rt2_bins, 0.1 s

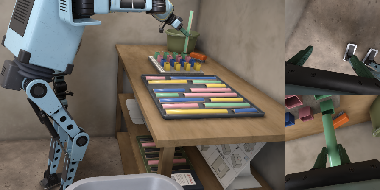R 755 -177 1002, 73 -35 -59, 44 90 1, 31. L 143 322 378, 1 0 -100, 1 -100 0, 110. Base. Camera -475 -1332 1287, 58 72 -39, 80 -60 7

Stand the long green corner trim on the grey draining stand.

0 128 128 128 128 128 128 252 128 128 128 128 128 128 0 128 128 128
